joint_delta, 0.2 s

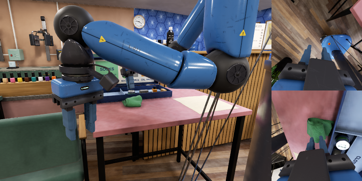R joints 1 25 72 11 -113 -58, 521 -188 103, -28 18 -94, 81 -48 -34, 19. L joints 32 -10 122 3 -109 -45, 337 364 132, 8 -1 -100, -24 -97 0, 38. Torso joints 767. Base. Camera 67 591 309, 46 -85 -25, -88 -47 0

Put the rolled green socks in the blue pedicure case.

R454430618444529597500 L500500501500500500500 B500500500
